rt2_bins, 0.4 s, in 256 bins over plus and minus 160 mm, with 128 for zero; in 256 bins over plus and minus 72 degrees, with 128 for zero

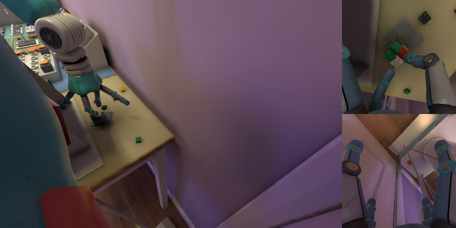R 122 -222 671, -1 0 -100, 0 100 0, 126, tips 0 -73 123, 72 0 123, 0 72 123, -72 0 123. L 193 469 872, -2 -2 -100, 60 80 -3, 25, tips 0 19 123, 96 0 109, 0 -19 123, -96 0 108. Base. Head 47 45. Camera 131 59 1186, 48 52 -71, 73 -68 0

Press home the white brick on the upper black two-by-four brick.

0 128 128 128 128 128 128 0 128 128 128 128 128 128 128 128 128 128 128 128 132 134 122 125 129 128 203 128 128 128 128 128 128 128 128 128 128 128 128 128 128 128 128 128
